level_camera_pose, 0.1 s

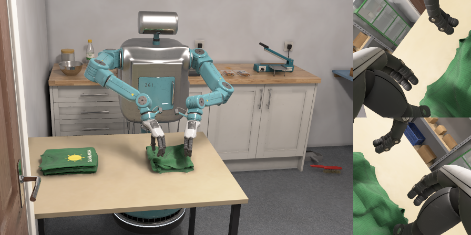R -49 768 1631, 1 100 -1, 51 -1 -86, 48, tips 15 19 125, 21 83 126, 4 80 125. L 89 774 1648, 0 100 0, 10 -1 100, 39, tips 15 -20 124, 21 -74 125, 4 -74 125. Base. Camera 856, 2 35 94, 100 -5 0
R488692658501600499551499414048t500500500i500500500m500500500 L522693662500600500510499600039t500500500i500500500m500500500 B500500500

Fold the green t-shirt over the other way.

R488692657500600501551501414039t500502500i500489500m500495500 L523695660500600503507497600032t500500501i500501500m500502500
